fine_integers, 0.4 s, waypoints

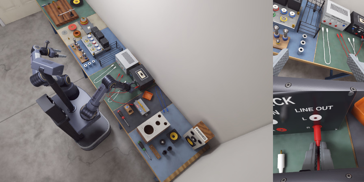R 584 -229 39, 60 -11 -79, -18 -98 0, 6. L 209 358 388, 76 -24 -61, -5 -95 31, 110. Base. Camera -70 -846 1779, 34 30 -89, 72 -69 4
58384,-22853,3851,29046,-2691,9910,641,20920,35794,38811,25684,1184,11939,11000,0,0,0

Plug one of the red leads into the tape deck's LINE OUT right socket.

58325,-22858,3951,29031,-2708,9928,2540,20885,35794,38809,25676,1181,11955,11000,-7,1,0
